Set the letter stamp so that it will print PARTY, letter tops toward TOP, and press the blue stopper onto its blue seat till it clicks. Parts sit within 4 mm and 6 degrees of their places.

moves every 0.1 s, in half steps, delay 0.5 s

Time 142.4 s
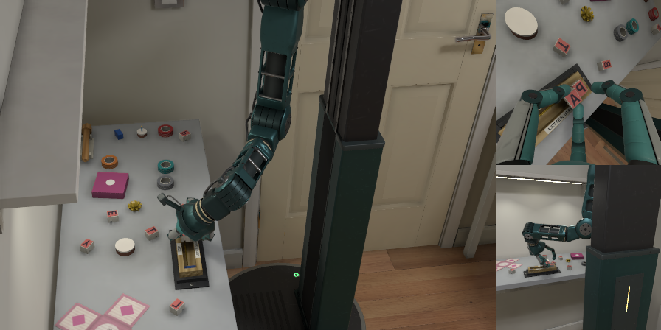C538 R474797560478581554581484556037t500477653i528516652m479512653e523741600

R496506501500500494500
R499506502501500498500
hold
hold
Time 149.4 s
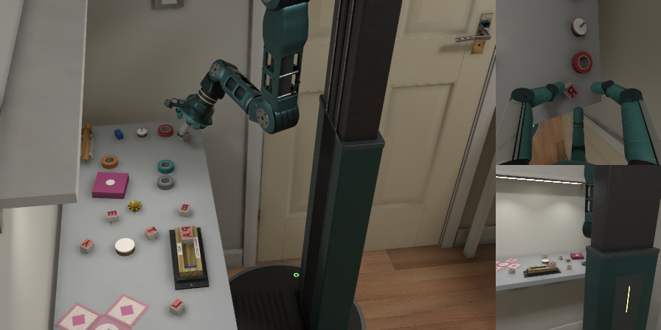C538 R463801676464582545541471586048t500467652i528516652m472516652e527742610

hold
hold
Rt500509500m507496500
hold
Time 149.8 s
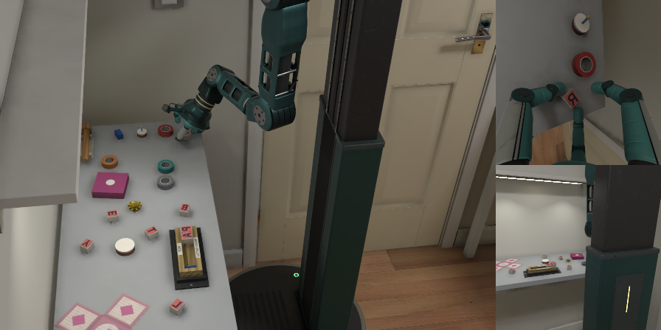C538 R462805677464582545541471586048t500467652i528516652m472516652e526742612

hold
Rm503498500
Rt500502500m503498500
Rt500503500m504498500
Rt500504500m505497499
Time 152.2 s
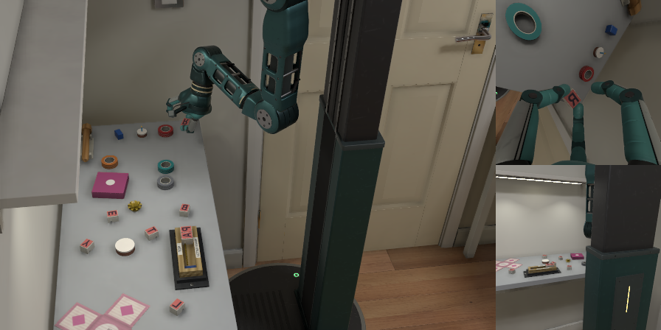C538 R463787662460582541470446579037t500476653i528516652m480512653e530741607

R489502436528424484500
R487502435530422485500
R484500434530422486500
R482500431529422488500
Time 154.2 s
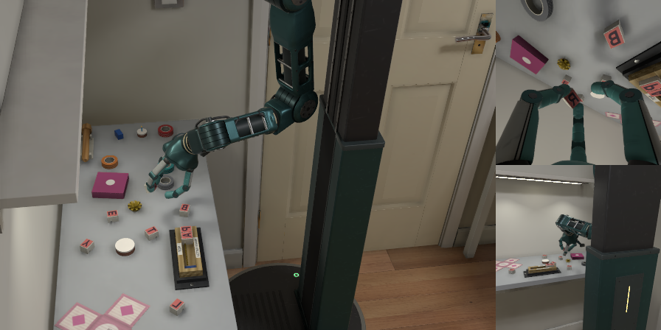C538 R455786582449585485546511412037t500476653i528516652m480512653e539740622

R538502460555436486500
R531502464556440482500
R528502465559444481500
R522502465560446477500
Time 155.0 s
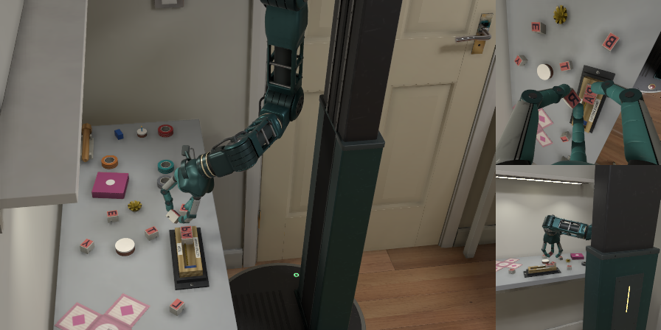C538 R470787563469594513595531504037t500476653i528516652m480512653e530741618

R502518480531472481500
R501516490516486488500
R501512498
R501508503
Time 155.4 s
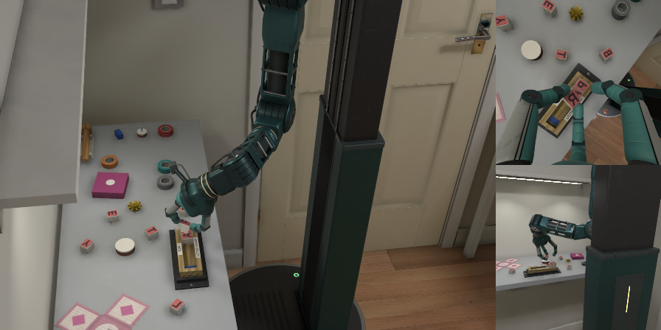C538 R474788558476588541591506541037t500476653i528516652m480512653e524741602

R500506500
R500504500
R500504500
hold
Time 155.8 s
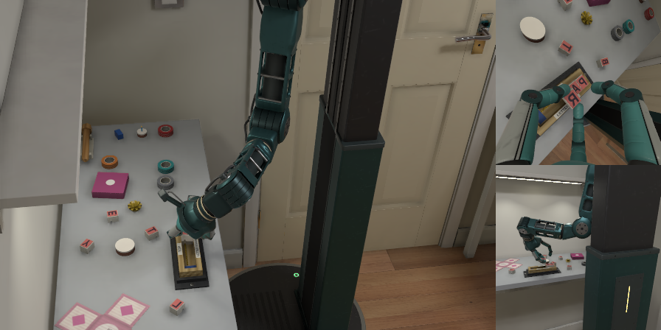C538 R474791555478581555582485555037t500476653i528516652m480512653e522740595

hold
R500500500500498500500
hold
hold
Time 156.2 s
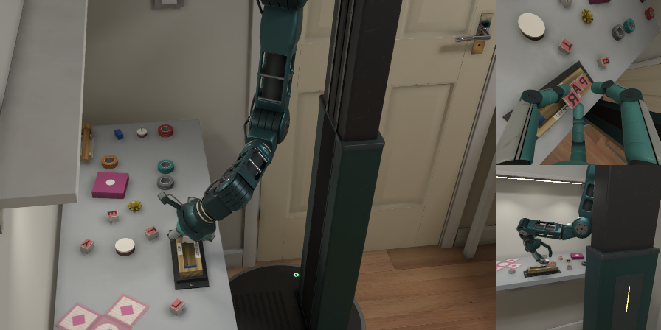C538 R474792555478581555583486555037t500476653i528516652m480512653e522740596

R500504500500502500500
R500508500
R500512500
R500510500
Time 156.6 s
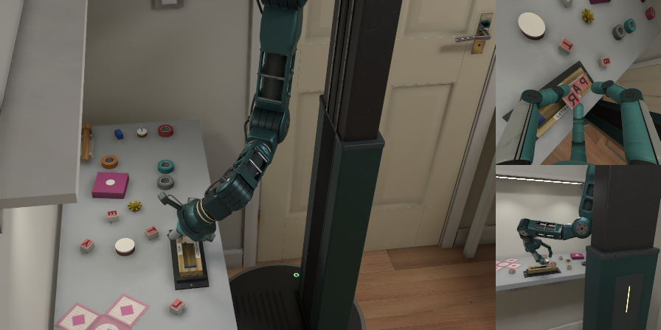C538 R474792555478581554582486555037t500476653i528516652m480512653e522740596

R502510501
R500510500
R500510500
R500510500
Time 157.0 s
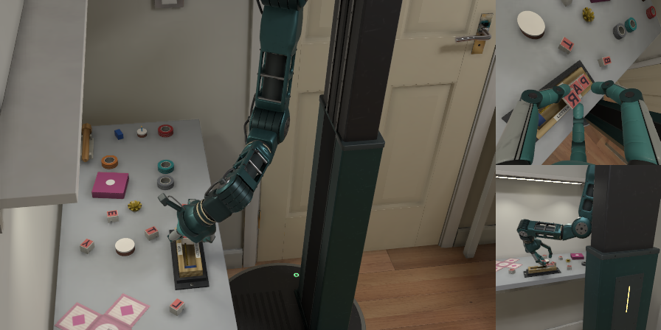C538 R474794555478581555583486555037t500476653i528516652m480512653e522740596

R502508501
R502506501499500497500
R500504500501502492500
R496502499502502486500
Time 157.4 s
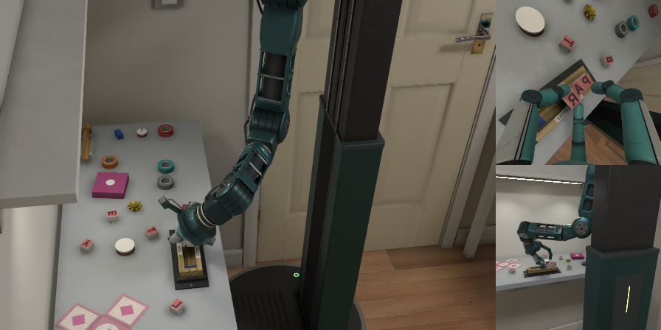C538 R474796555478581555583486555037t500476653i528516652m480512653e522740595

R494502498504500482500
R494504500502498482500
R494506500502500488500
R496508501500500494500
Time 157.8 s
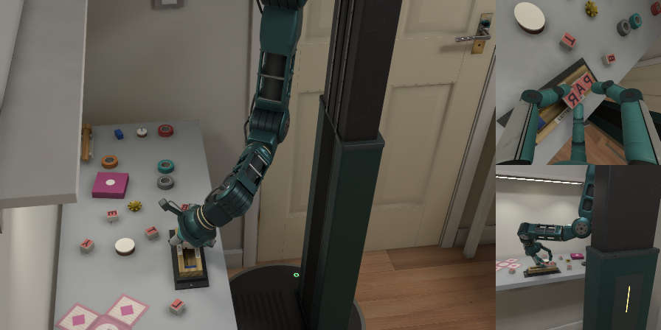C538 R475797555481581555582482554037t500476653i528516652m480512653e522740595

R499506502
hold
hold
hold
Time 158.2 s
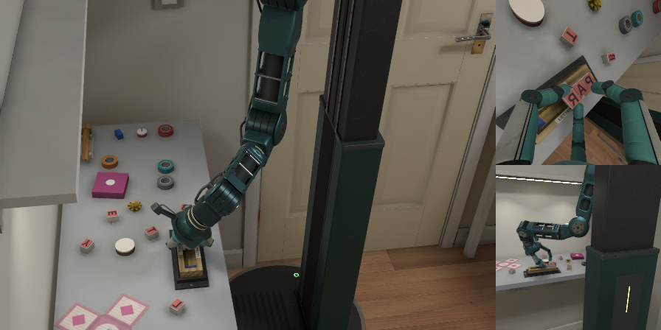C538 R474798555489582556580474554037t500476653i528516652m480512653e520739592

R499500502t500500499m500500499
R499500504t500501500m501500500
Rt500499500i501501500m499500500
Rt500499500i502501500m499501500
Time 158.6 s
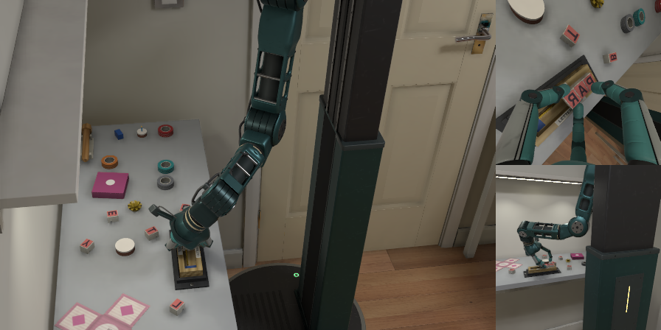C538 R474799555490582556580473554037t500476653i528516652m480512653e520739593

Rt500498500i503502500m498501500
R499498502t500497500i503502500m498501500
R500494500t500492499i505503500m493504499
R500486500t500494499i503502500m494503499
R497472501491504503500i501500500
R494462504476508509500i498499500
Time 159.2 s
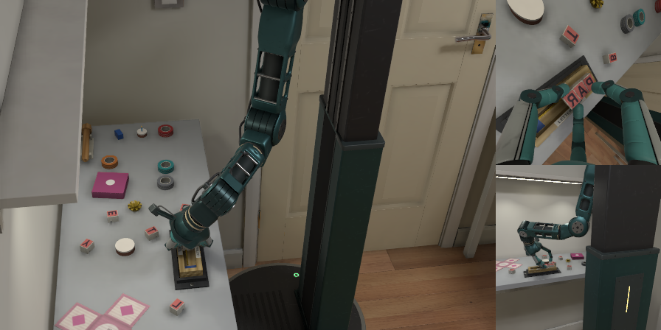C538 R473799555490582556580473554041t500474653i529517652m478513654e520740593

R491470508452512518500i497498500
R486484510433516527500t500501500i496498500
R478492510421518529500i496498500
R469496505419522530500m501500500
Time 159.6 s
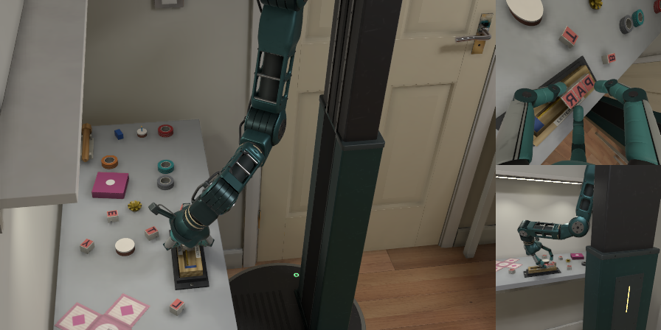C538 R473796555490583554580475554053t500467653i533519652m472516653e520740594

R458500495422526527500
R447502489427528525500
R444502490437532520500
R447504502446538512500
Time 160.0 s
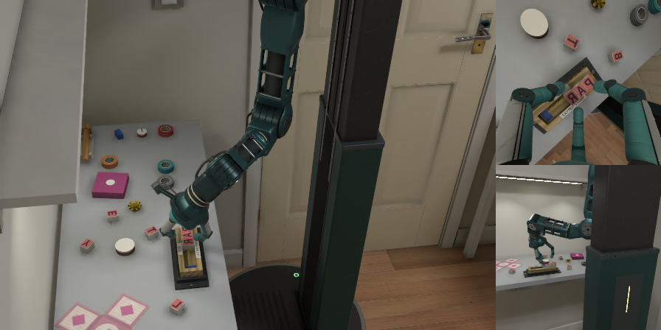C538 R470792556479596517587511548050t500468653i529517652m471516653e529742613

R460502527454554500500
R471500552461570490500
R482498563473576479500
R485498560487576468500
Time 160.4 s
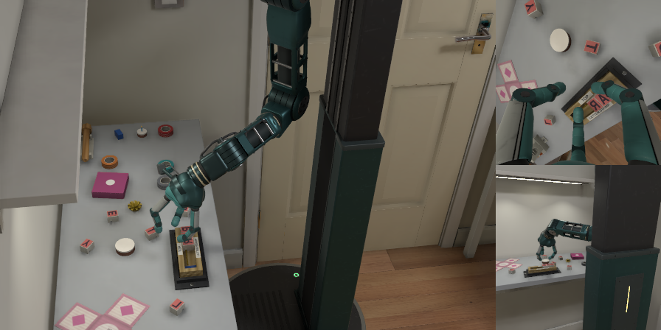C538 R461792554464590477589541520048t500468653i528516652m472516653e537740623

R485500546502568454500
R482502530514562444500
R478504516519554435500
R476504509521548435500
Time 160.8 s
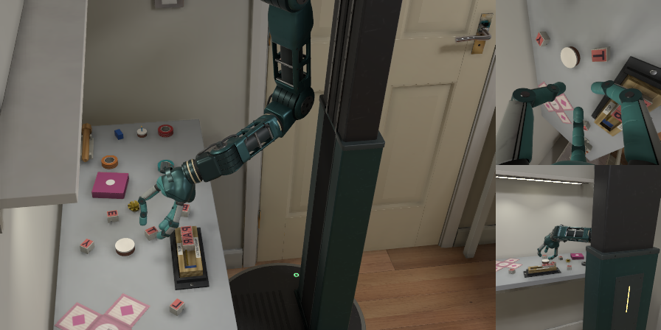C538 R453792560453582468588539471048t500468653i528516652m472516653e538740622

R481508507513534452500
R490512505507522471500
R499514504502510486500
R500508500
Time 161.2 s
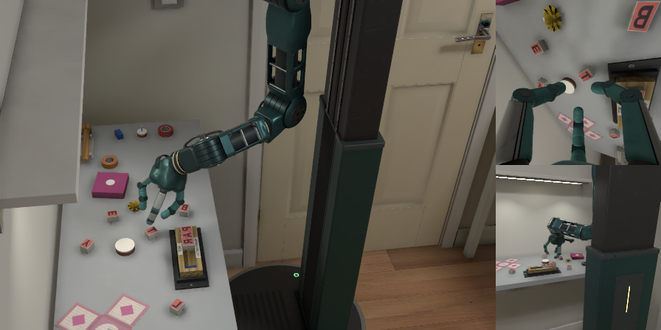C538 R450793570476597491570511430048t500468653i528516652m472516653e524742607

hold
hold
hold
hold
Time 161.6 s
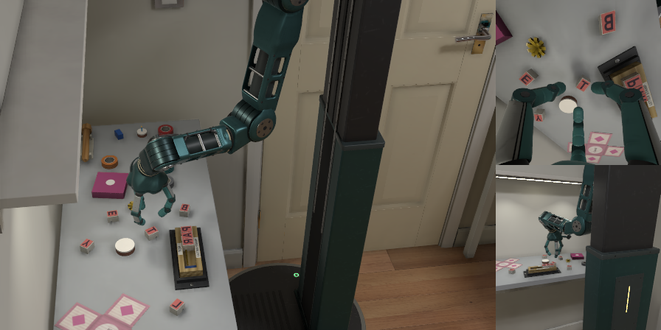C538 R448795572499600500558500419048t500468653i528516652m472516653e511739597

R500508500
R500516500
R500528500500502500500
R500538500
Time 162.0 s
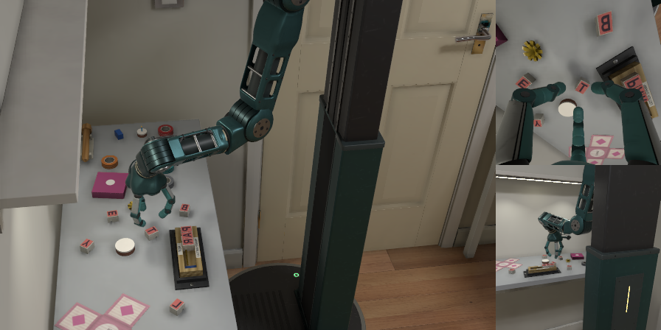C538 R448796572500600500558500418048t500468653i528516652m472516653e510739597

R498538499
R500532500
R500524500
R502518501
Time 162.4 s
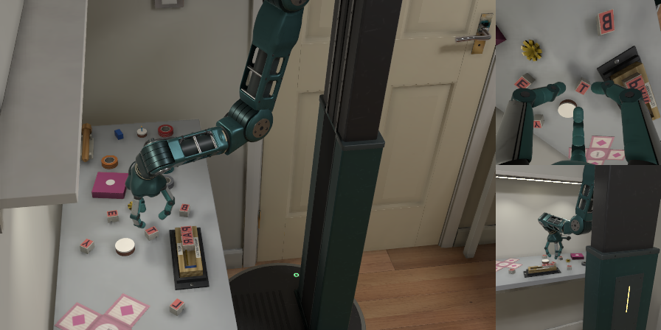C538 R448799572500600500558500418048t500468653i528516652m472516653e510739597

R500510500
hold
hold
hold
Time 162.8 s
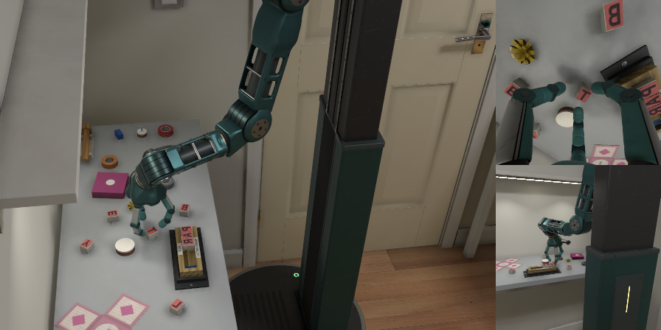C538 R448806572500600500557500418048t500468653i528516652m472516653e510739597

Ri492496500m507496500
hold
hold
Rm503498500
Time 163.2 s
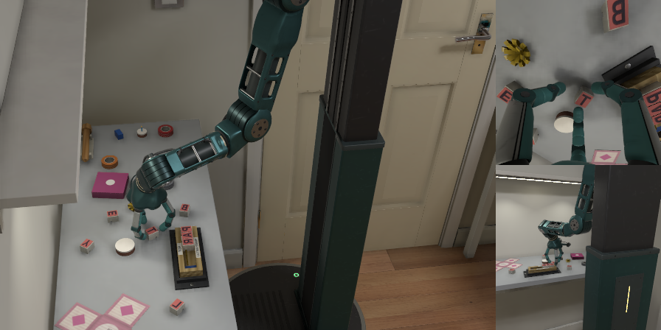C538 R447807572500600500557500418048t500468653i528516652m472516653e510739597

Rm502499500
Ri498499500m504498499
Ri497498500m505497499
Ri496498500m506497498
Ri495497499m506497498
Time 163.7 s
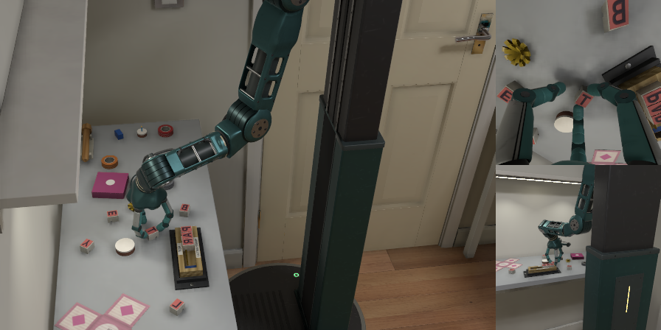C538 R448807572500600500557500418038t500468653i521512653m478513653e510739597

Ri494497498m506497497
hold
hold
R500496500
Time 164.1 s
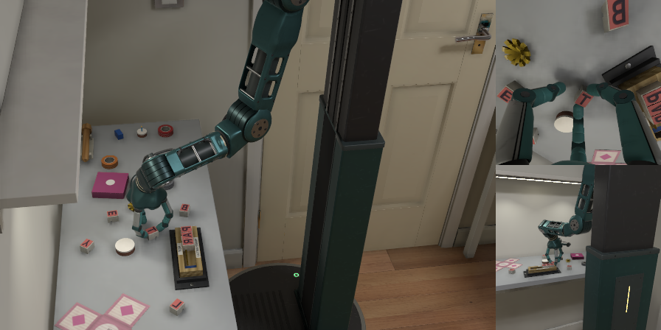C538 R448807572500600500557500418037t500468653i521512653m479512653e510739597

R500486500
R500462500499504502500
R503440499499514504500
R508432494491536516500
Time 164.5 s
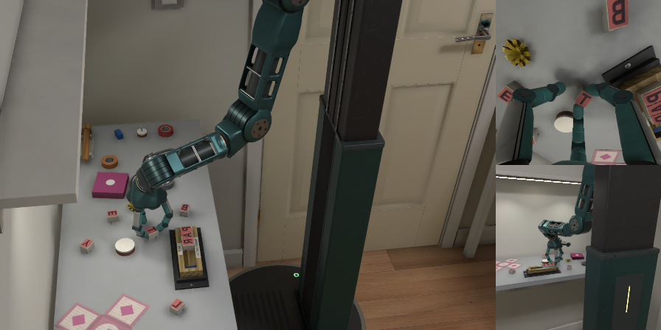C538 R448807572500600500557500418036t500468653i521512653m480512652e510739597

R514438490480558529500
R520456490471568533500
R521474488465570531500
R521488488460570525500
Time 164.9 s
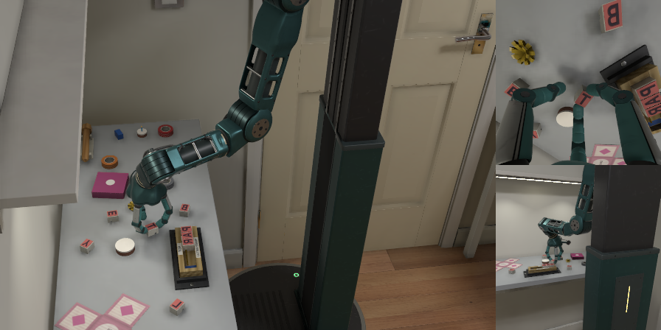C538 R448800571499600499554500416036t500468653i521512653m480512652e510739597

R521494486456570519500
R522498484450568511500
R523500480449566502500
R524500478447566494500
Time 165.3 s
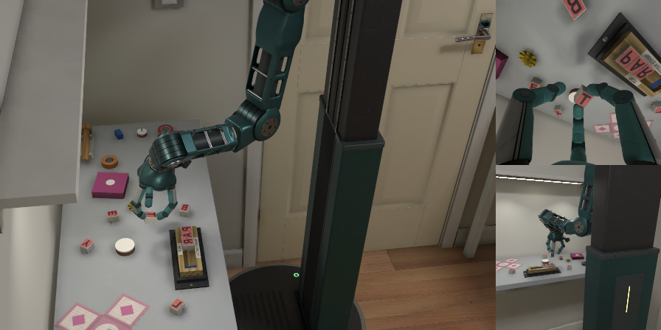C538 R451790568471595485508487401036t500468653i521512653m480512652e517741602

R526500479450568486500
R526500477452566478500
R526502477453566470500
R525500474454566466500
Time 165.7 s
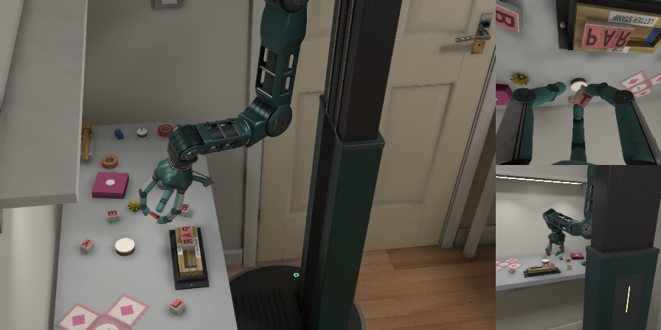C538 R455789565456586473470458414036t500468653i521512653m480512652e524742608

R527500475457566465500
R528500473459564464500
R527500475460564462500
R527500475467566460500
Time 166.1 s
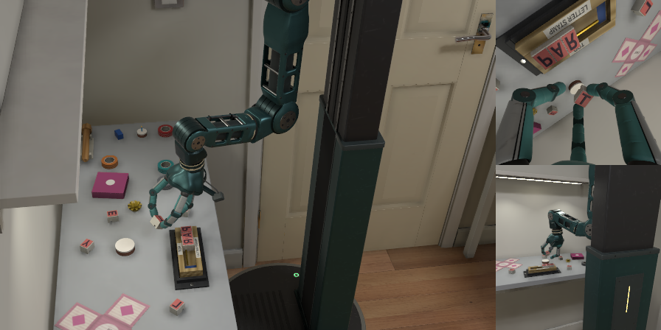C538 R460789560453582466431442456036t500468653i521512653m480512652e528742610

R524500476474568456500
R525498474481570454500
R523498476487572456500
R522500478497572457500
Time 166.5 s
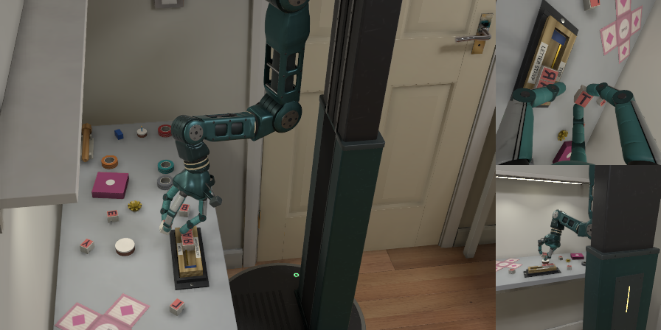C538 R465789555458583463410458510036t500468653i521512653m480512652e530741612

R519502481504574461500
R517502480509574465500
R514504482512574470500
R511510485511566478500
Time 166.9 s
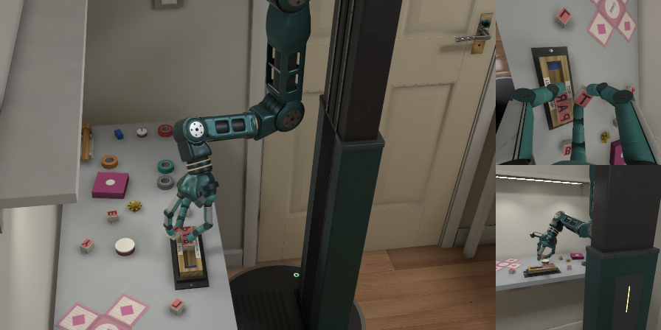C538 R471789550467590470419490558036t500468653i521512653m480512652e531741612

R509514490508552488500
R506514496504530495500
R504512499501512498500
R502510501
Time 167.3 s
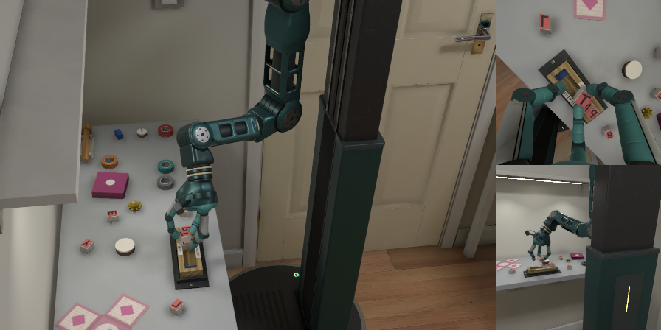C538 R475790546481598491463501593036t500468653i521512653m480512652e528742611

R500508500
hold
R500502500
hold
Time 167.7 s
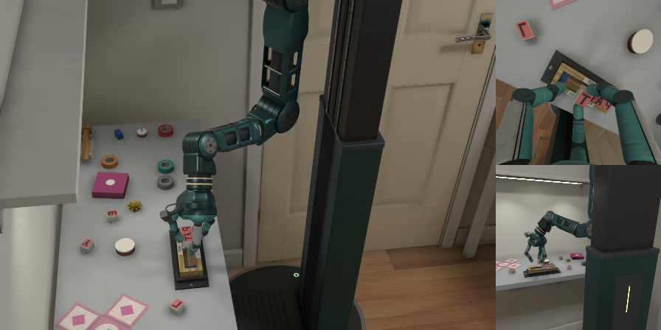C538 R476793545484599497482500598036t500468653i521512653m480512652e528742611

hold
hold
R500502500
hold
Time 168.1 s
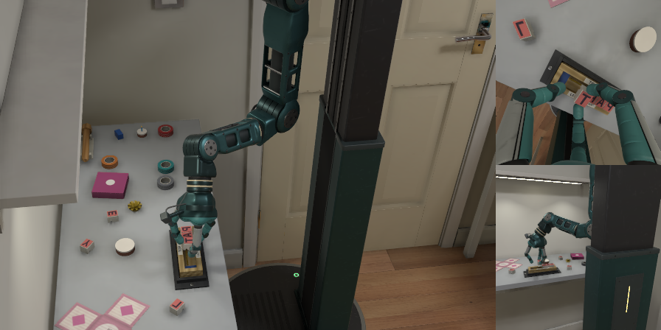C538 R476794545484599497482500598036t500468653i521512653m480512652e528742611

R500500500
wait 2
R499504502
R499508502499502502500
R499512502
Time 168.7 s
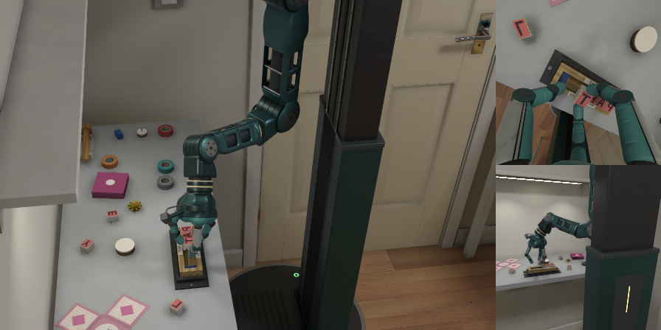C538 R476794545484599497481500598036t500468653i521512653m480512652e528742611

R500512500
R500512500
R500510500
R500510500
R500508500
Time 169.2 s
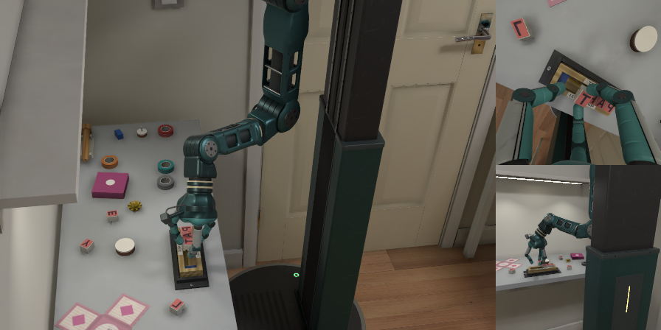C538 R476795545483599497482500598036t500468653i521512653m480512652e529742611

R502506501
R502506501499500497500
R500506500501500490500
R496504499503500484500
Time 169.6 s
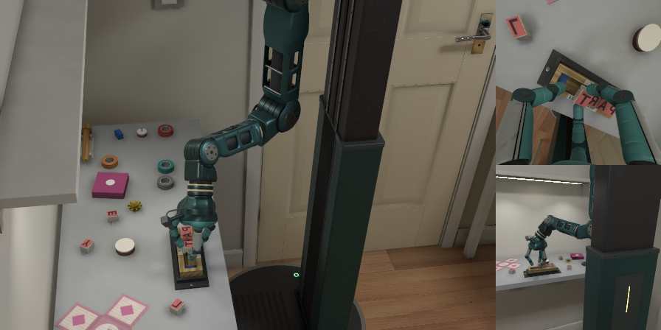C538 R476797545483599497482500598036t500468653i521512653m480512652e529742611

R494504498504502482500
R494504500503502484500
R496506501502500488500
R497508503
